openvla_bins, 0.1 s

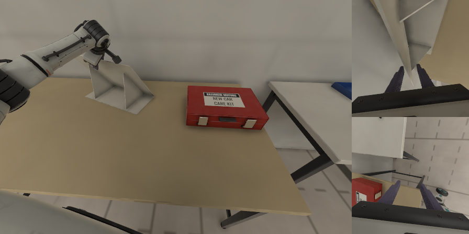R 540 132 279, 3 47 88, -7 88 -47, 70. L -396 -277 656, -50 1 87, -36 91 -22, 44. Base. Head 16 45. Camera 505, 0 -71 -70

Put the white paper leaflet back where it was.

128 128 128 128 128 128 139 128 128 129 128 128 128 88 128 128 128 128 128
